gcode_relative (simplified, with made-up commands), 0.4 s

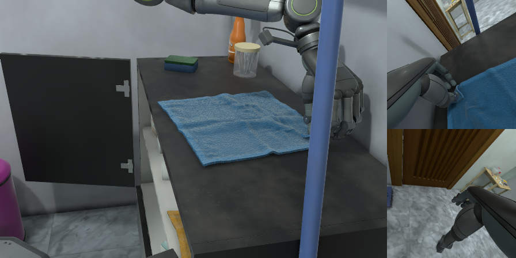R 687 -495 871, 0 0 -100, 100 0 0, 114, tips 18 -13 147, 25 124 148, 5 125 149, -15 125 145, -33 123 122. L 785 431 829, 4 -2 -100, -81 58 -5, 18, tips 18 -38 148, 25 -73 149, 5 -73 149, -15 -74 144, -33 -76 130. Camera 856 -268 1162, -40 79 -46, 88 47 4

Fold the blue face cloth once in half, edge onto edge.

T1 G91 G1 X0.4 Y-0.1 Z-0.3
T2 G91 G1 X10.2 Y-0.9 Z34.7 A-0.1 B0.2 C0.0 S26.4
T2 M100 (thumb) 0.0 3.0 0.0
T2 M100 (index) 0.0 -3.5 0.7
T2 M100 (middle) 0.0 -3.9 0.0
T2 M100 (ring) 0.0 -3.0 0.0
T2 M100 (little) -0.1 -4.9 0.0
